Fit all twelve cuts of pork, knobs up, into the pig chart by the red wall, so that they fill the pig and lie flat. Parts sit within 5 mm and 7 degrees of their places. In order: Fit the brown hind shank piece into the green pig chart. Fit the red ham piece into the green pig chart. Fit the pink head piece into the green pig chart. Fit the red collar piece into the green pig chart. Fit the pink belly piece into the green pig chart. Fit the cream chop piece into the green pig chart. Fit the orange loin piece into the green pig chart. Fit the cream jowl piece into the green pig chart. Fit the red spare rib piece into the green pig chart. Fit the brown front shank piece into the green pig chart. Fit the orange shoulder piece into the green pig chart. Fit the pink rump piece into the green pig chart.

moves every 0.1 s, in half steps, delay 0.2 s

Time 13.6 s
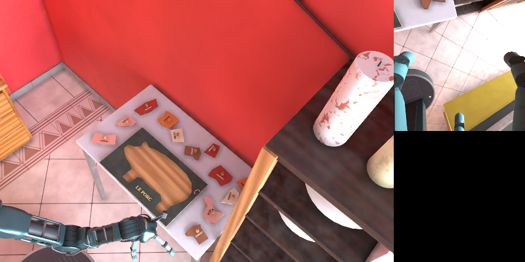C558 R484871354531591472499471404148t500416653i573542653m427542653e410849353

hold
B503500500
B510500502
B520500503
B531500505
B541500507
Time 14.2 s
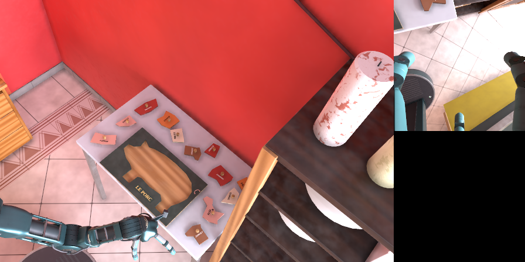C558 R485871356531591473500471404148t500416653i573542653m427542653e411849354

B549500509
B556501509
B561501510
B565501509
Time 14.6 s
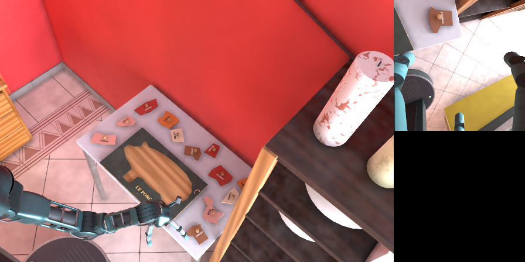C558 R499871371531591473502471404148t500416653i573542653m427542653e423849366

B568501509
B569501510
B568501510
B565501509
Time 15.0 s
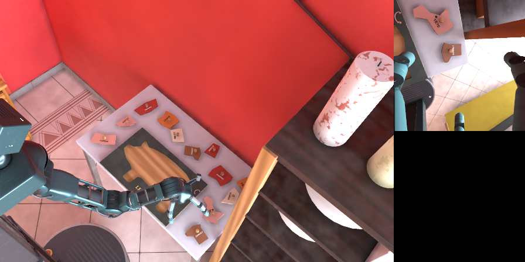C558 R519871395532591474505471404148t500416653i573542653m427542653e443849387

B561500509
B556500508
B550500508
B542500508
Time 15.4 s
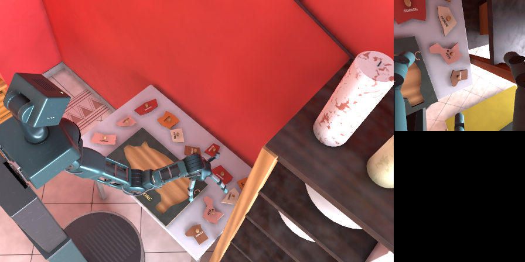C558 R538871418533591475507471405148t500416653i573542653m427542653e462849409

B532500506
B522500504
B512500502
hold
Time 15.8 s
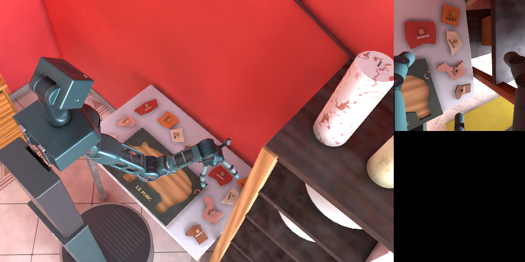C558 R549872434533591475509471405148t500416653i573542653m427542653e475849423

hold
hold
hold
hold
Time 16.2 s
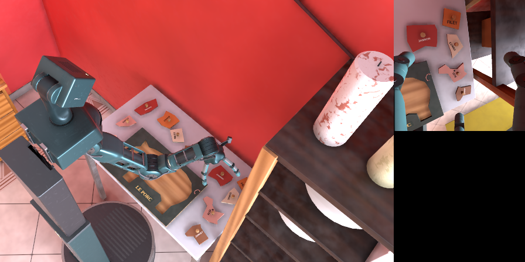C558 R549871435533591476509471405148t500416653i573542653m427542653e477849426

R497512486500496496500t500503500i498499500m502499500
R489522466501492492500t500508500i493496500m507496500
R481530443501488485500t500512500i490494500m510494500
R476534429503484482500t500510500i490495500m510494500
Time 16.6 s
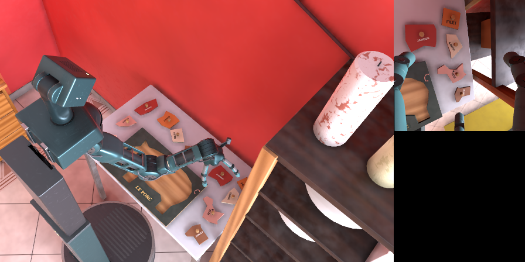C558 R550872434535591476510471405148t500416653i572542653m428542653e475850425

R469538419501482481500t500508500i491495500m509495500
R464538415501482481500t500505500i491495500m509495500
R457536417501482481500t500505500i491495500m509495500
R451530421502484484500t500506500i491495500m509495500
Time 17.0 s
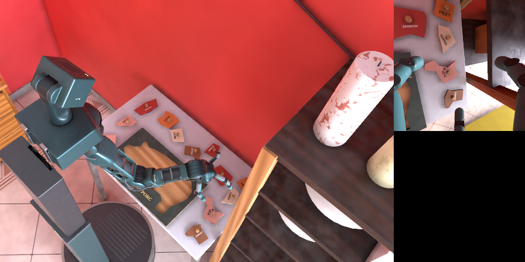C558 R544880417550585482518470406121t500430653i559534653m441534653e463857417

R444518427501488487500t500507500i491495500m509495500
R438510431499492491500t500508500i490494500m510494500
R433518436498494493500t500508500i490494500m510494500
R429534441500496496500t500508500i490494500m510494500
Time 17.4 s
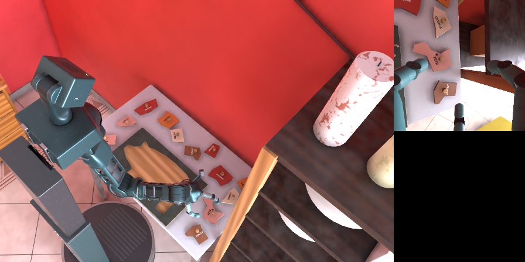C558 R533885401561579490525469408099t500438653i549528653m452528653e448862412

R433548451501498498500t500508500i490494500m510494500
R442554461500498500500t500508500i491495500m505497500
R457546473t500510500i495497500m505497500
R474530484498500499500t500512500i497498500m504498500
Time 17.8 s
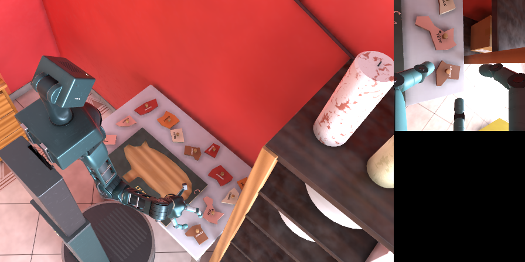C558 R518893389564577492526469409075t500448653i537521653m463521653e436865413

R488514491t500501499i497499499m503499499
Rt500508498i488493496m513492496
Rt500503500i499500500m501499500
hold
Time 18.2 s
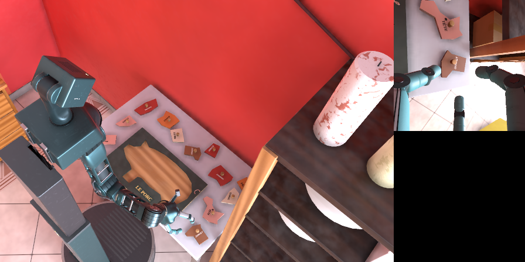C558 R513898386564576492527468409062t500458653i533519653m467519653e432866415

R502502501t500502501
R511516498500496500500
R521534495500490500500
R531550491500484500500
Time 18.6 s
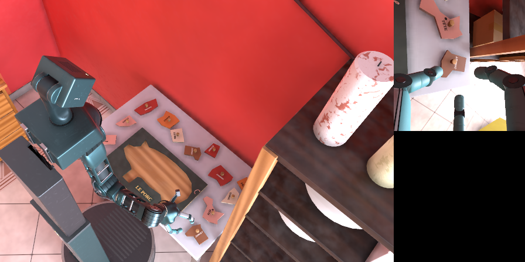C558 R514899386564576492527468409057t500462653i531518653m469518653e432866415

R537558488500482500500
R529548492500486500500
R519532495500490500500
R509514499
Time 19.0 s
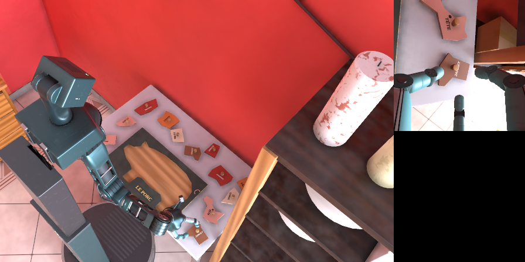C558 R521910384565576499537468413057t500463653i532518653m468518653e437865411

R502504501
hold
hold
R519516501t500503500i497498500m503498500
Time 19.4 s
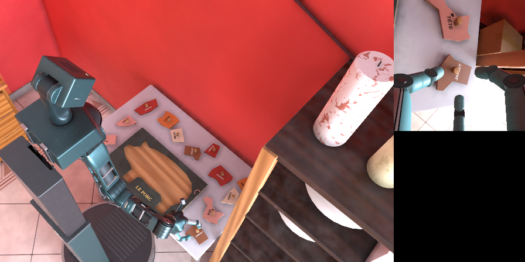C558 R522913384565576501540468414057t500463653i532518653m468518653e440864409

R536532501t500509500i492496500m508496500
R539538500t500512500i489494500m511494500
R530534501t500513500i489494500m511494500
R515526501t500513500i489494500m511494500
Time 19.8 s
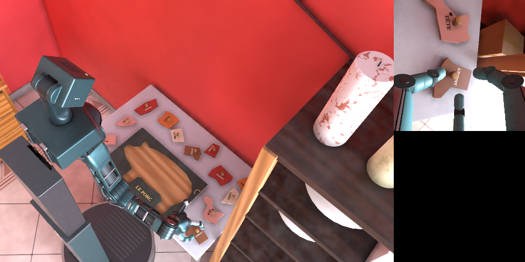C558 R527917384565576501540468414047t500468653i527516653m473516653e443863407

R504518500t500502499i497498499m503498499
R500512500t500505498i492496497m508496497
Rt500505500i496498500m504498500
R500502500t500503500i497498499m503498499
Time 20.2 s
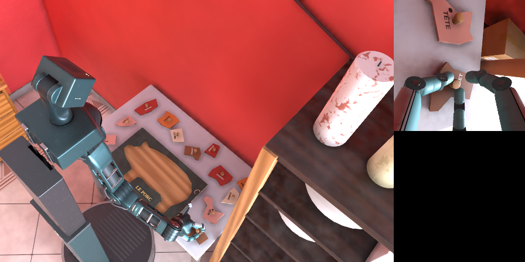C558 R530922384565576501540468414024t500480652i517510652m483510652e446862406

Rt500504498i495497497m506497497
Rt500504497i493496496m508495495
Rt500507497i493496496m509495495
R500496500t500506498i495497498m508496497
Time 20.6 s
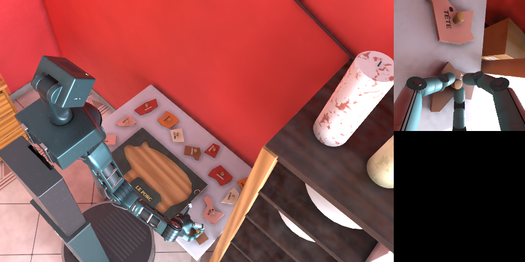C558 R530923384565576501539468414015t500483652i513507651m486508652e446862406

R499478502i497498499
R497460503499502502500t500506497m508495496
R491454507499508502500t500507497
R486456514502514501500m509495495
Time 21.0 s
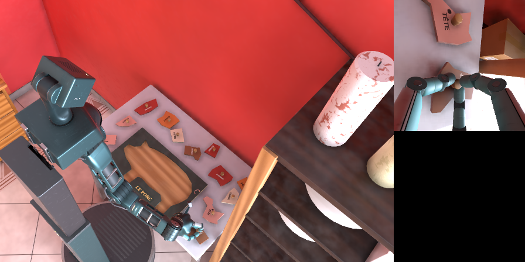C558 R530920384564576501539468414010t500484651i508505649m487508651e446862406

R481466523502522501500i497498499m510494495
R475480527499530502500t500508496i495497498m511493494
R469490531499534502500t500509496i495497497
R467496535499536502500m511493494
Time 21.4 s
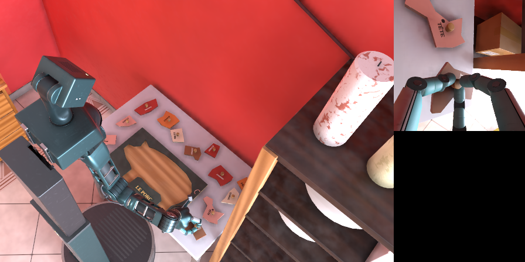C558 R527912387563577493528468409010t500484651i508505649m487507651e441864410

R467500535501538503500m511493494
R467500535501538503500i497498499m511493494
R466500534499538502500
R466500534499538502500i498499499m511492493
